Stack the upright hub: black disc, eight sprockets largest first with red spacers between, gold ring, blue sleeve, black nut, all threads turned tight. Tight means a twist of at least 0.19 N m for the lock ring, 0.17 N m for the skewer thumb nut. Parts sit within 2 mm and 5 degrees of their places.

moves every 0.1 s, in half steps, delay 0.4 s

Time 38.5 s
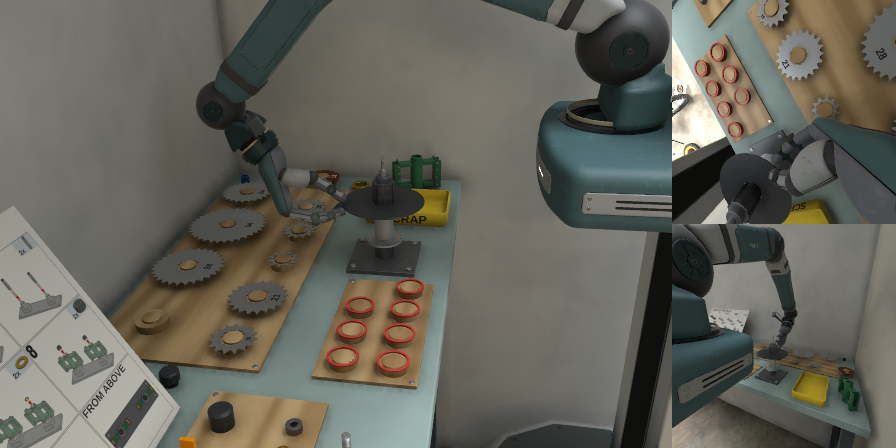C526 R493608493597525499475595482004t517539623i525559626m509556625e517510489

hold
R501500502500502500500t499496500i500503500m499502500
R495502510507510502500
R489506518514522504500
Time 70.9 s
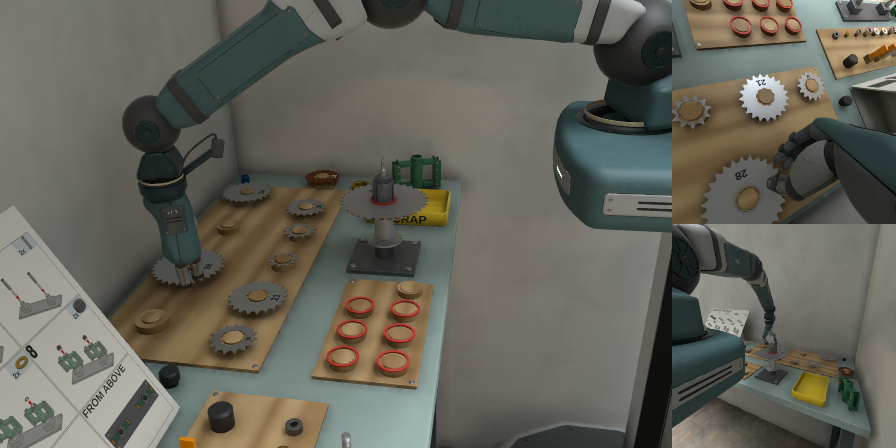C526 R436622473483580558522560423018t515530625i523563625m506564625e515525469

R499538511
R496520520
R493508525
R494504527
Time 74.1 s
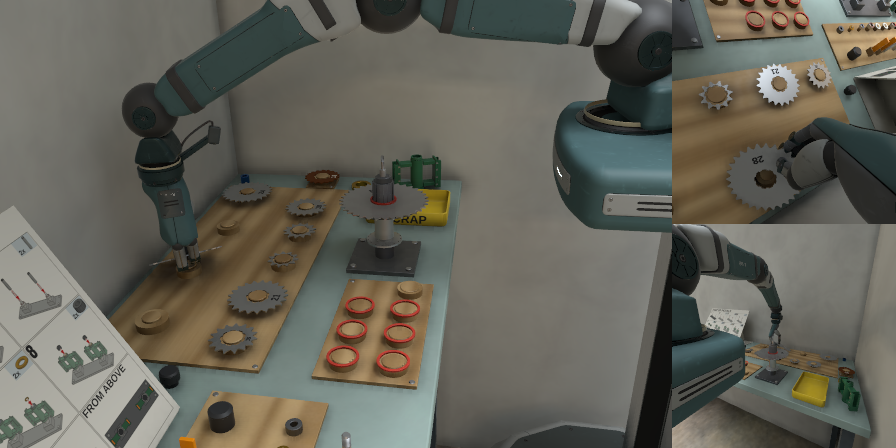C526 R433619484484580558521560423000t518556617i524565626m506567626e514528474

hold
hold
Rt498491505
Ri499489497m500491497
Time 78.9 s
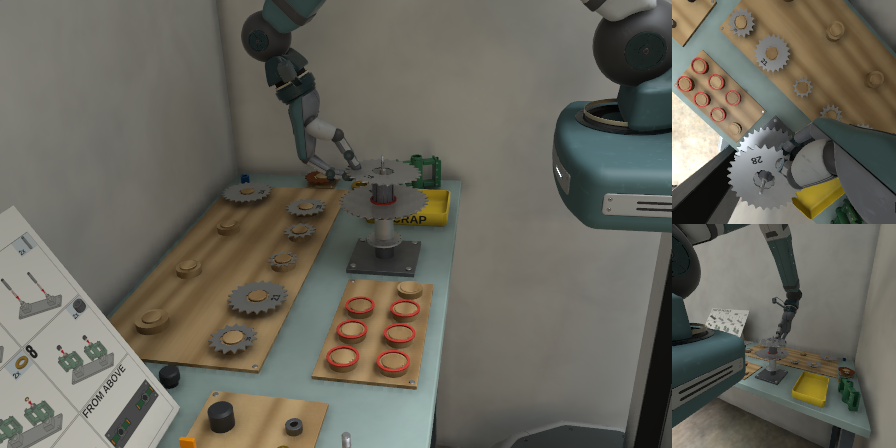C526 R503593496588543480457590507000t517555618i524563626m506564626e538488490

R503508501502500506500
R504508501502500506500t503516490i498488497
R503506501502498506500
R502506499
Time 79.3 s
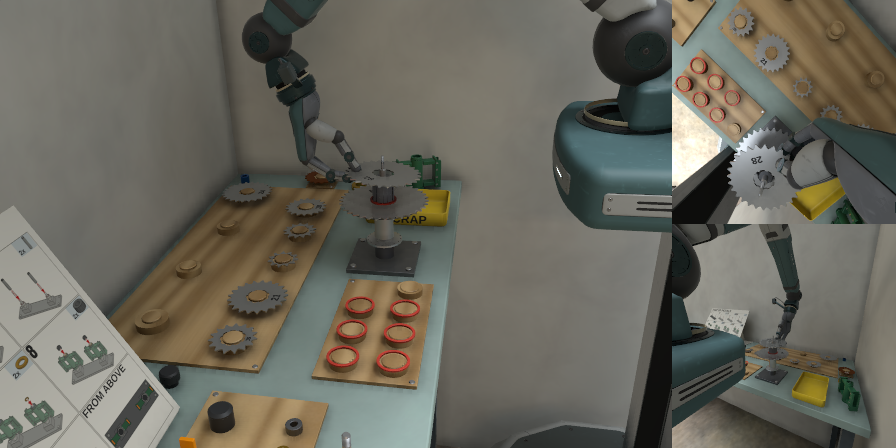C526 R503593496588544480457590507000t517555618i524563626m506564626e538488490

R502506499501500502500i498487496m500491497
R498506501
hold
R496502499499500498500
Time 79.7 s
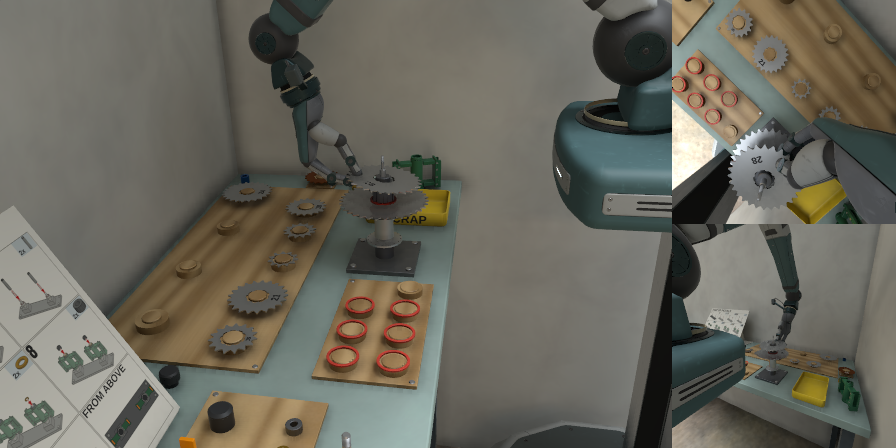C526 R504595496586548481453588508000t517555618i524564626m506564626e539487490

hold
R498502501499500496500
R499502503499500496500
R498502501499500496500
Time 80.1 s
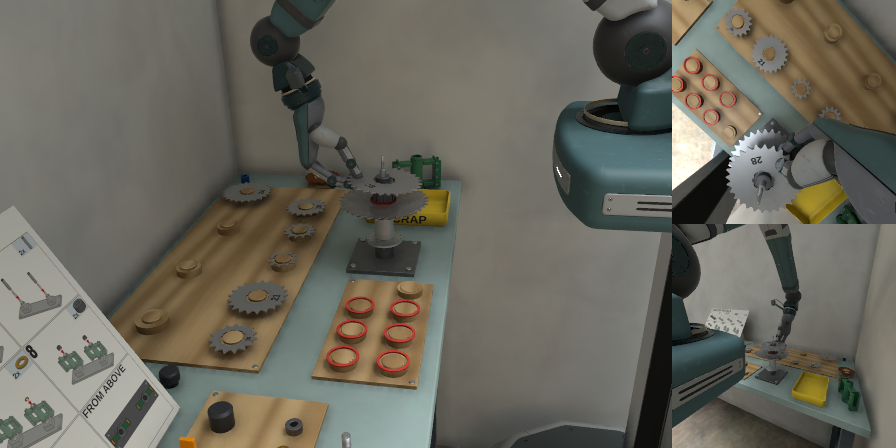C526 R504596496585548481452588508000t517554618i524563626m507563626e539487490

R499502498499500496500
hold
R500502500499500496500
hold
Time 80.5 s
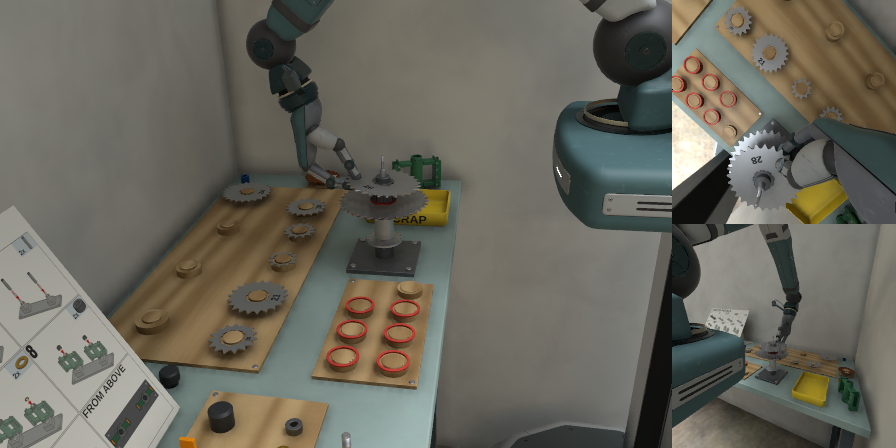C526 R503597496587546480455589507000t518554618i524563626m507564626e537489490

R501502502
R503504501
R500508500
R500506500
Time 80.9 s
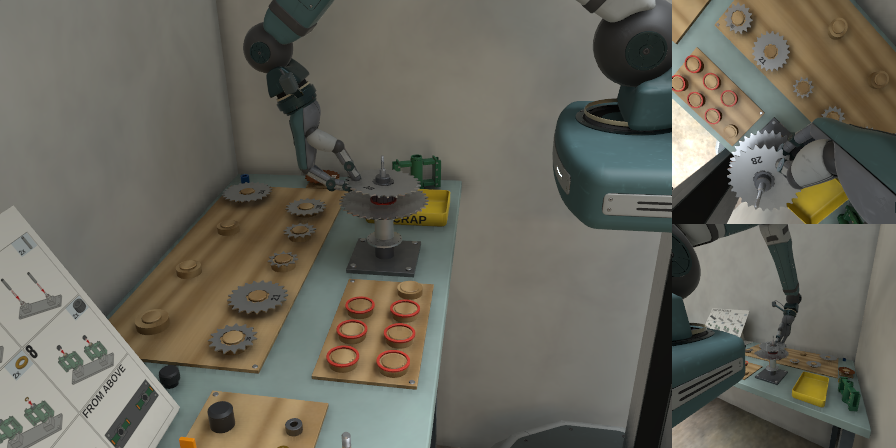C526 R503597496588544480457590507000t518554618i524563626m507564626e536490491

hold
hold
R500500500
Rt502513493i499490498m499494498
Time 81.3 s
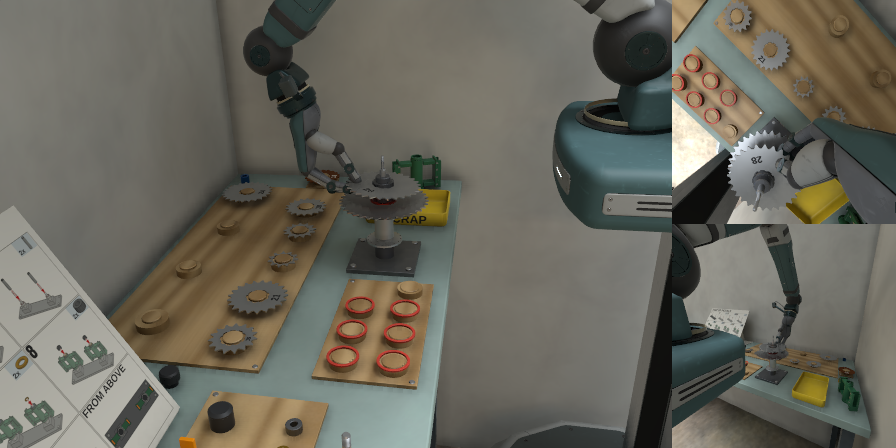C526 R503598496588544480457590507000t518554618i524563626m507564626e536491491

Rt501504498i500497499m500498499
Rt500499500i500501500m500501500
Rt500497500i499503500m500503500
Rt500496500i499504500m500505500
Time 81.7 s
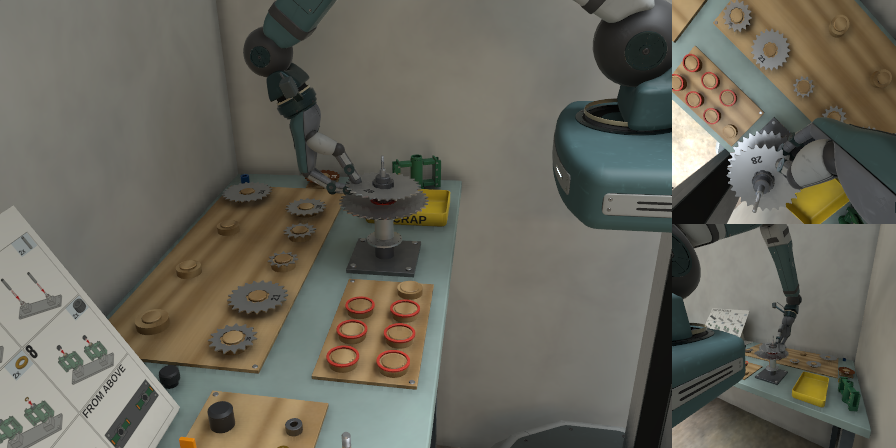C526 R503598496588544480457590507000t518554618i524563626m507564626e535491491

Rt499481504i499506499m500506499
Rt498479505i500503499m500503499
Rt498482504m500499499
R498500501t499490502m500497499
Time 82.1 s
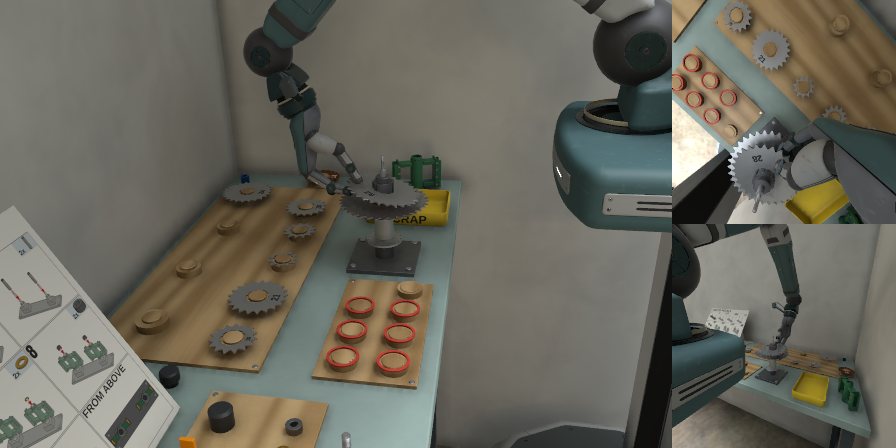C526 R503598496588544480457590507001t517551619i523567627m507567627e535491491

R490504501t499495501i500499499m500497499
R480510504i500499500m500497500
R476510503i500497500m500497500
R474508504t500499500i500497500
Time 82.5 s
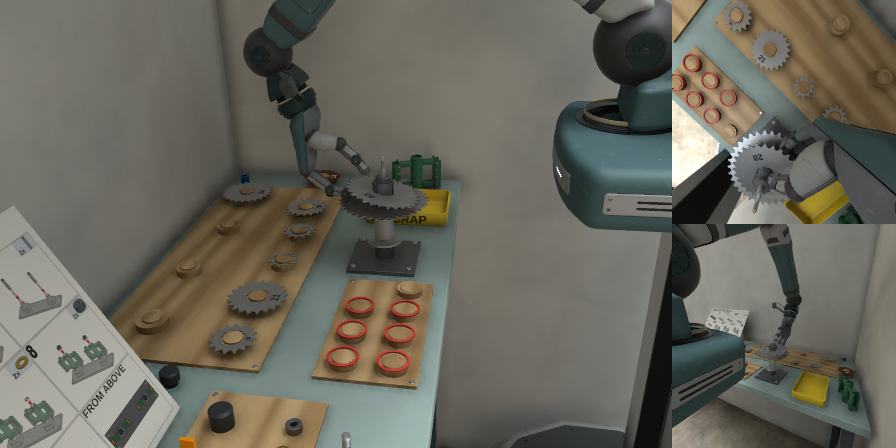C526 R503598496588544480457590507023t516532623i523570626m507570626e535491491

R472500504
R473490506m500501500
R476474505
R480466504500498500500
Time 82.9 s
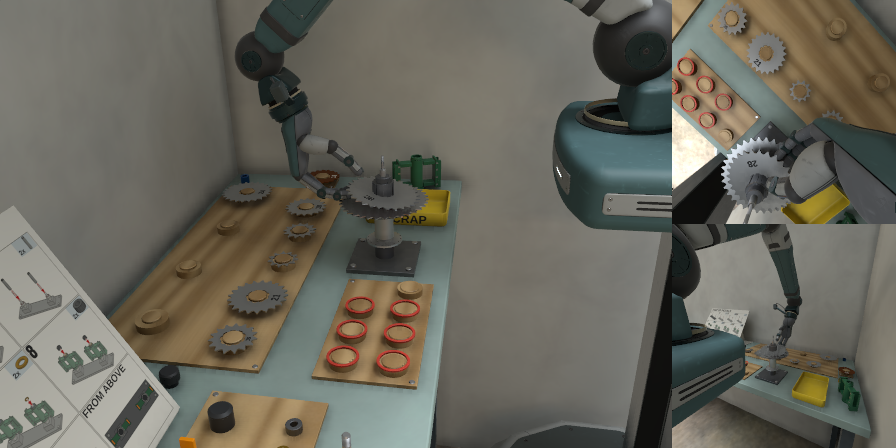C526 R499600497588543480457590507023t515528624i523568626m507565625e533494491

R488476502
hold
hold
hold
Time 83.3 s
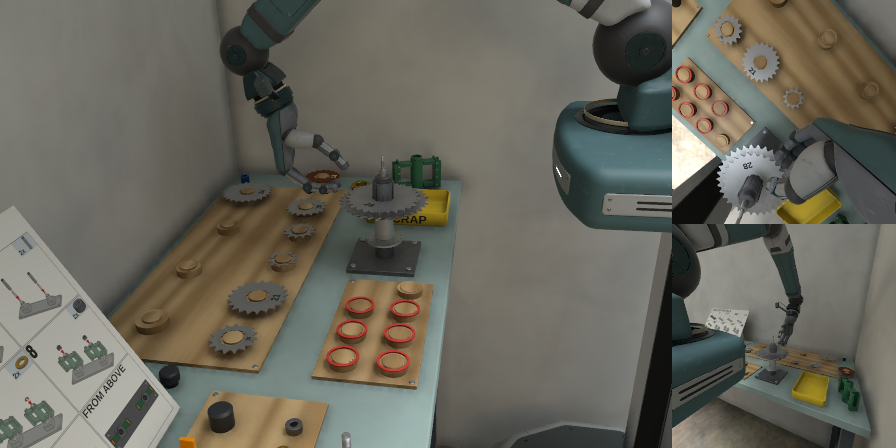C526 R493596498588544481457590507023t515528624i523567625m507566625e531496491

R498508486504498511500t500487500i500512500m500513500
R494518468505494524500t500484500i500515500m500515500
R493528450509488535500m500513500
R492536440510486545500
R491540436510486551500
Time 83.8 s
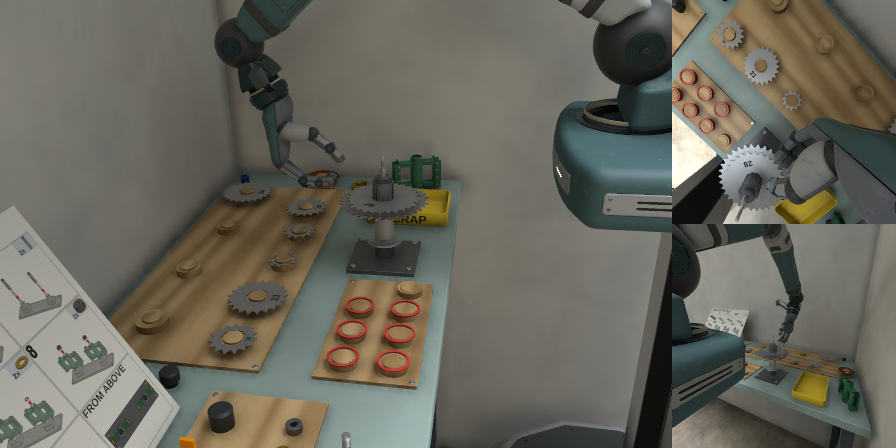C526 R493595498588543481457590506023t515528624i523567625m507566625e531496491

R491542436506486553500
R492542433504486553500
R492544433502486554500
R492544433500486554500
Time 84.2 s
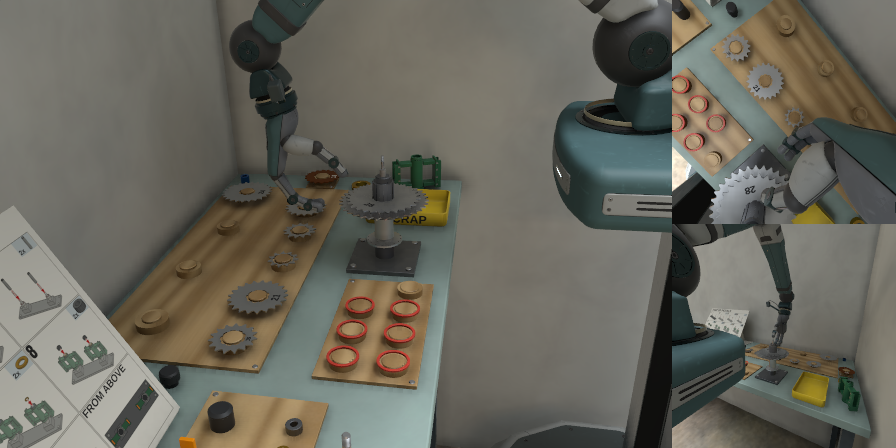C526 R491601489576564490436577507053t515513624i523581625m507581625e537488484

R492546433500486554500
R492546435497486551500
R496542439496488547500
R497534451495492539500
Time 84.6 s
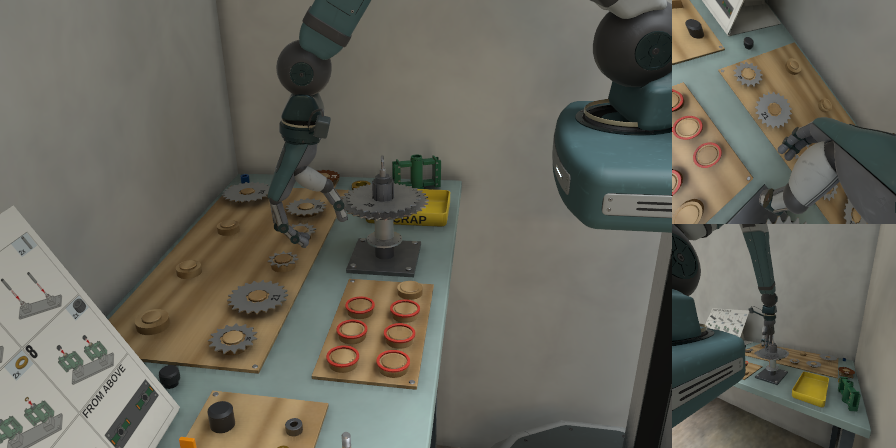C526 R488611475547588500412547501054t515512624i523582625m507581625e543482476

R498524465496494528500
R498514480497496516500
hold
hold
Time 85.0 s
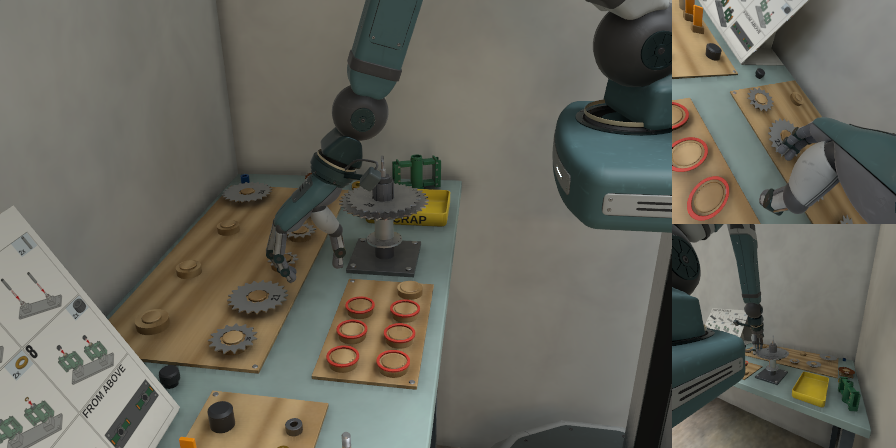C526 R484621462512599502401512491054t515512624i523582625m507581625e541484470

hold
B495500500
B483500500
B468500500
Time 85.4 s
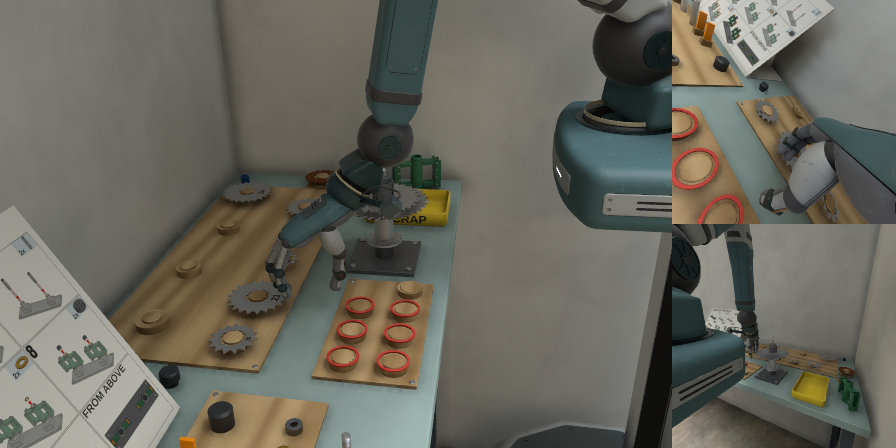C526 R484624457498600500401498488054t515512624i523582625m507581625e537487467

B459500500
B462500500
B475500499
hold
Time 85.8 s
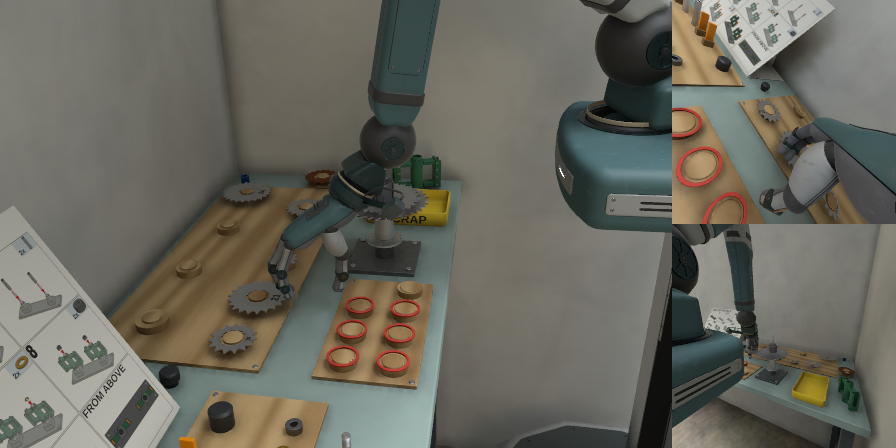C526 R486625457499600500401499489054t515512624i523582625m507581625e540487467

hold
hold
hold
hold
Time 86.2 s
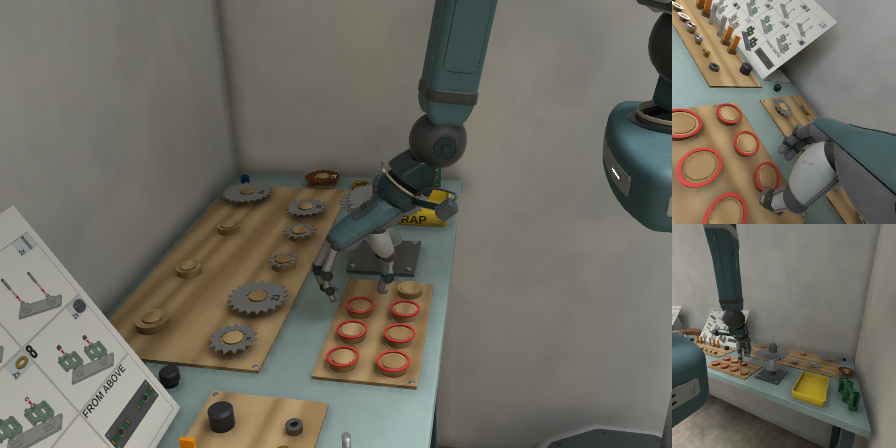C526 R502624453498600500401498489054t515512624i523582625m507581625e555487463

hold
R500512500
R501524497
R501526497
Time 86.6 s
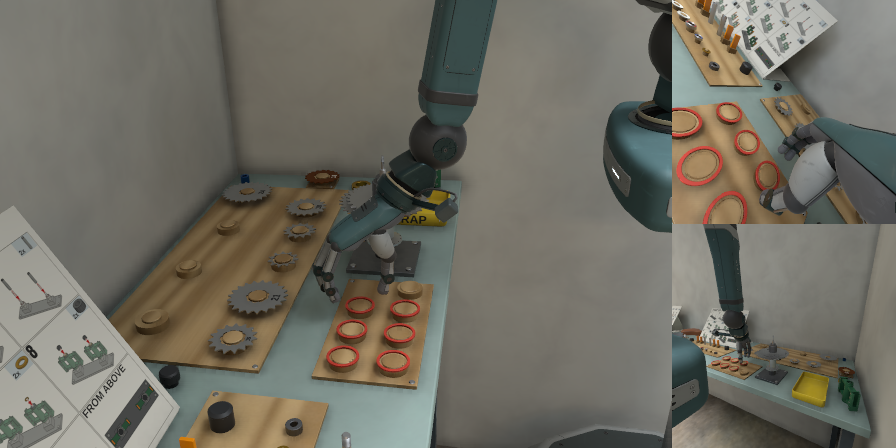C526 R501624454498600500401498489054t515512624i523582625m507581625e554487464

R502522499
R500512500
hold
hold
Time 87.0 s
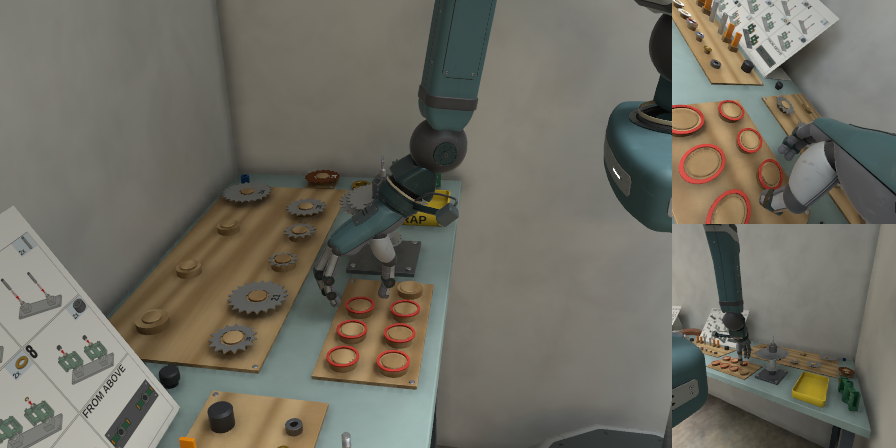C526 R501627453498600500401498489054t515512624i523582625m507581625e553489463

hold
Rt500506500i500495500m500495500
hold
Ri500495500m500495500
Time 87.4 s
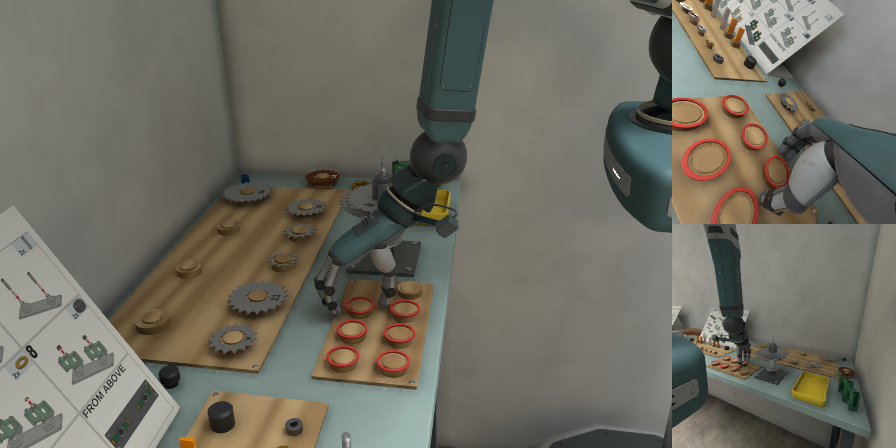C526 R501630453498600500401498489054t515512624i523582625m507581625e550492463

Rt500504500i500495500m500495500
Rt500503500i500495500m500496500
Rt500503500m500497500
Rt500500501i501500500m500499500
Rt500504500i500499500m500498499
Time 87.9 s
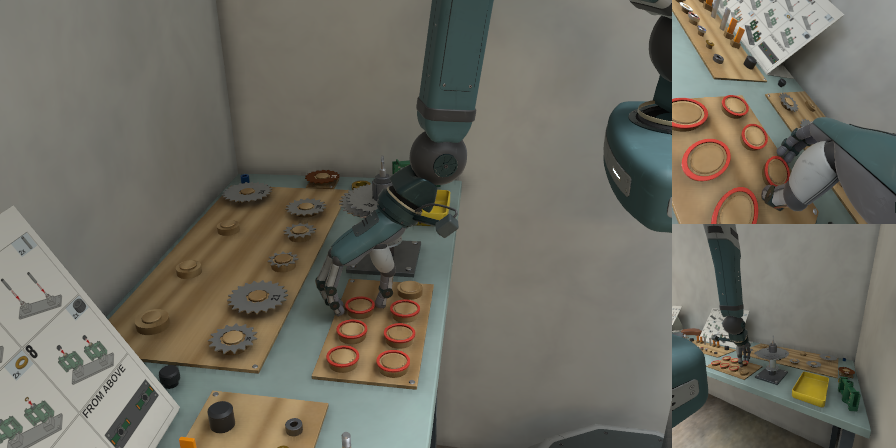C526 R501630453498600500401498489044t515517624i523577625m507576625e550492463

Rt501508499i500497500m500496499
Rt501510498i499496499m500495498
R500498500
R500494500t500509499i500495499m499493499
R500480500
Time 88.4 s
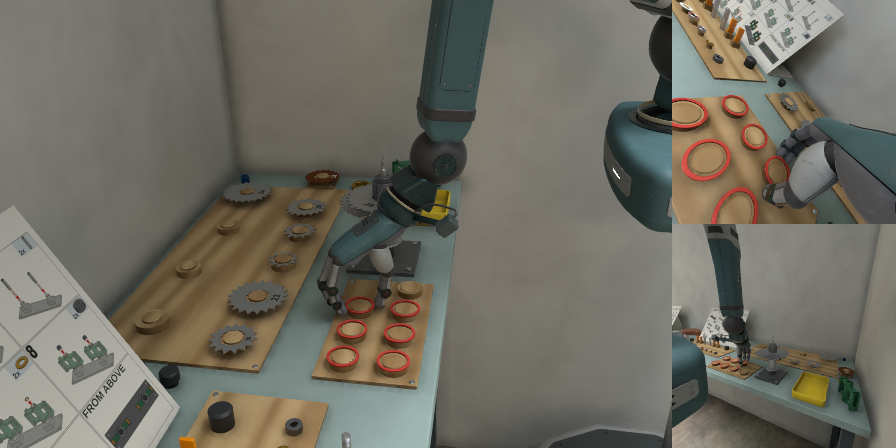C526 R501630453498600500401498489039t515519625i524573625m507573625e550492463

R500460500t500510498
R503436503t500509499m500495499
R503412510500502500500t500507499i499498500m500496499
R507400523500504500500t500505499m501497499
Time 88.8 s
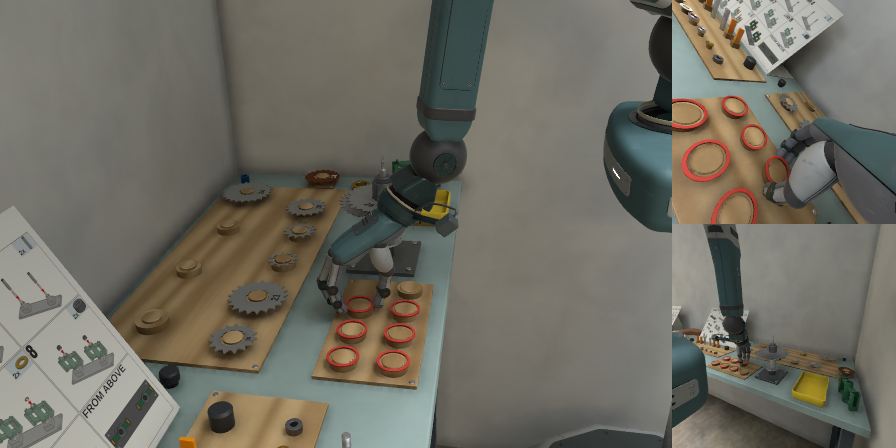C526 R501629453498600499401498489036t515521624i523572625m507572625e551491463

R512400538500508500500t500504499i499499500
R514404550499512498500t500503499i500499500m500498499
R515404556499514498500
R517408562502514499500t500505499m500497499
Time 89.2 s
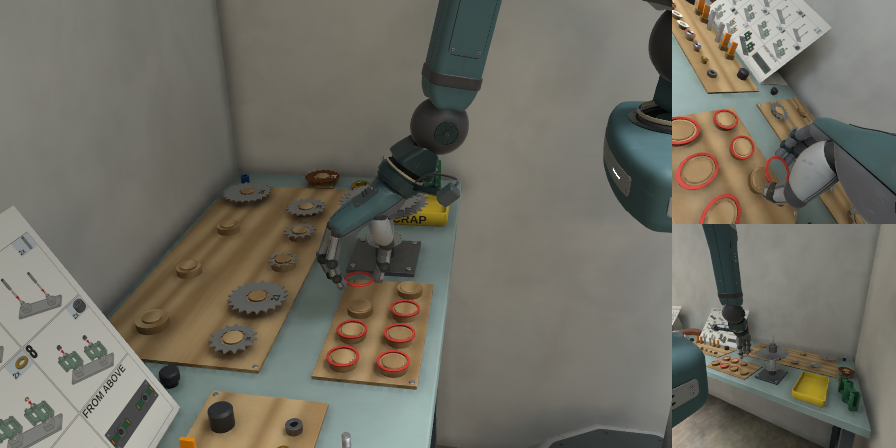C526 R501613454498600500401498490037t515520625i524572625m506572626e566478466

R519414569502516499500t500508499i500497499m500496499
R521436581499522498500t500509499m500495499
R525464595499526498500t500509499
R525496601502526499500i499497500
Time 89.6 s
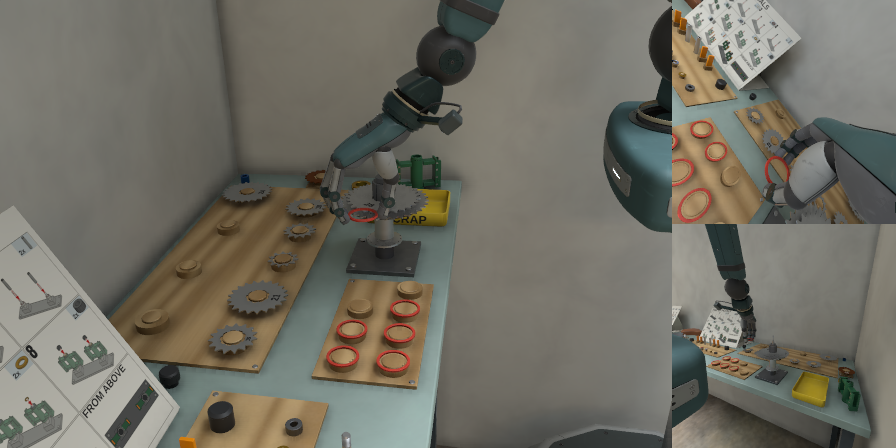C526 R504593465498600500400498498038t515519624i524572625m506572625e586467470

R526526597502524499500
R519550576502520499500t500507499
R509564543m500496499
R503564518t500505499i500498499
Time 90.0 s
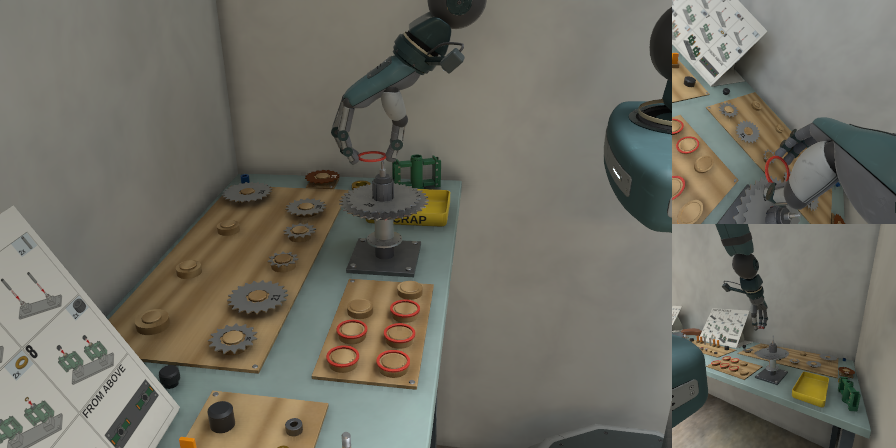C526 R509581479499600500401499512036t515520624i524571625m506572625e597464473

R502550506m500497499
R503530503t500504499
Rt500506499
Rt501508499i500497500m500495499
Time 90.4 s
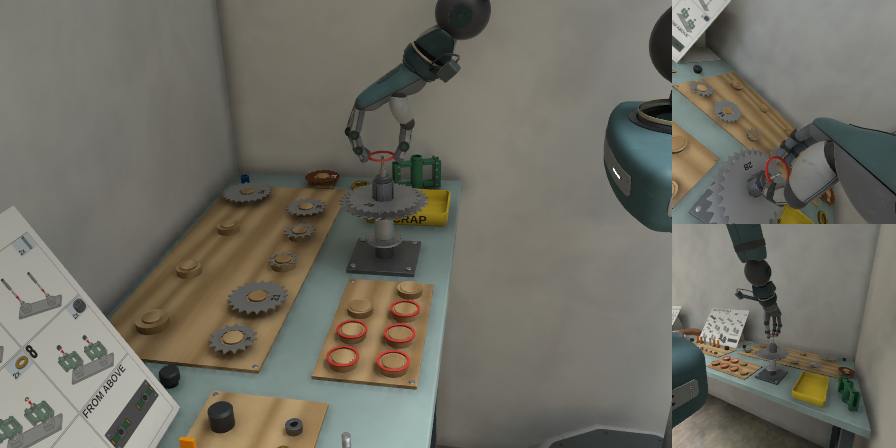C526 R512590493499600500403499525037t515520624i523572625m506572626e591466477

R500500500t501511499i500496500
Rm500494499
R500502500t500509498
R499504498502496499500t500507499i499497500m500495499
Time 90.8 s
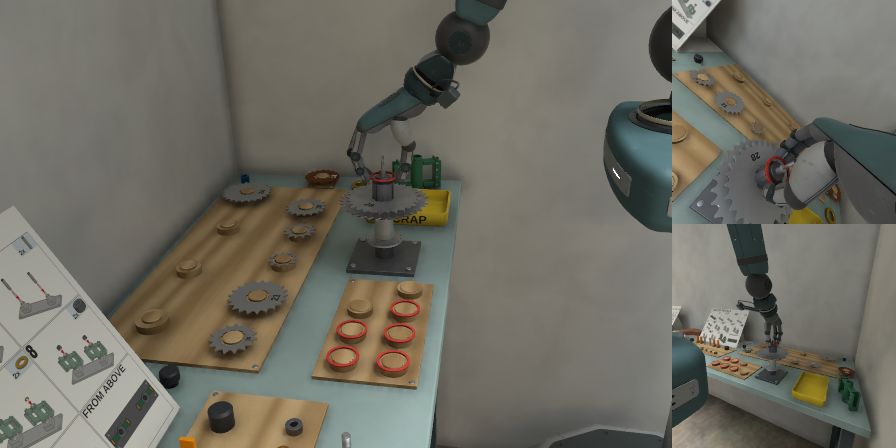C526 R513597494499600501403499525037t515520624i524571625m506572625e584468479

R499504498504494499500t500505499i499498499m500496498
R499504498506492498500t500504500i499499500m500497499
R500504500t500503500m500498499
R500504500
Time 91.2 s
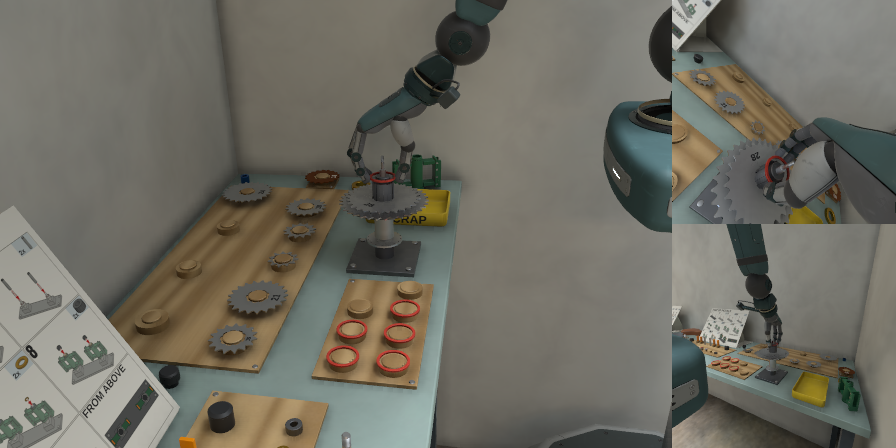C526 R513597494499600501403499525036t515521624i524571625m506572626e584468479

hold
R499502498
R500502500
Rt500503500i500500499
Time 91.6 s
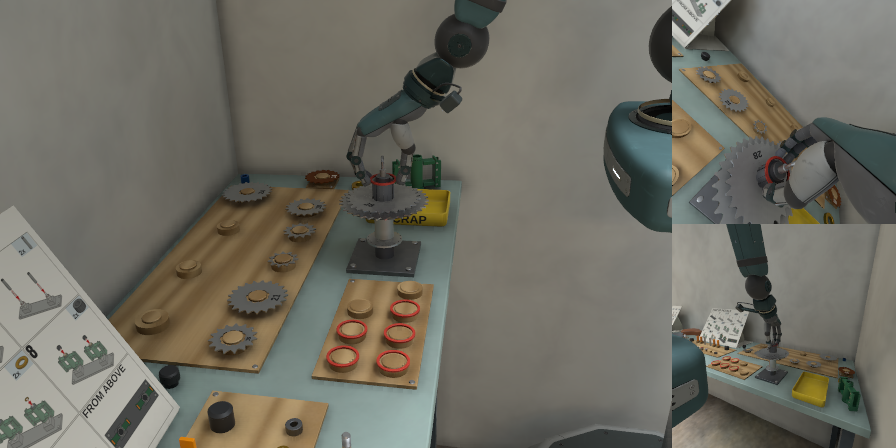C526 R513598494500600504402499521038t515519625i524572626m506572625e583469479

R501502502
R500504500m500498500
Rt501505499i500499500
Rt501506499i500498500m500497499
